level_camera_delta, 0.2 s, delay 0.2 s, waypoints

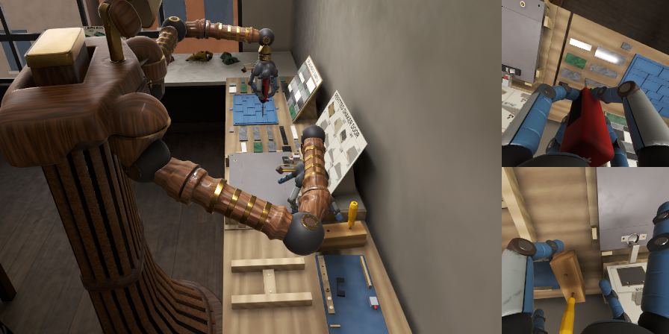R 208 941 1125, 2 100 0, 75 -1 66, 102, tips 0 -68 179, 146 0 157, 0 54 179, -146 0 158. L 59 816 1816, -2 100 0, -92 -2 38, 35, tips 0 29 176, 27 -2 176, -1 -25 176, -27 1 176. Base. Camera 1097, 0 57 82, 100 1 0

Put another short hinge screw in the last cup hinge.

R505505470500500500462t500521499i499500500m500480486r501500501 L500499499500500500486t499480488i470497482m500535475r535496476 B500500500
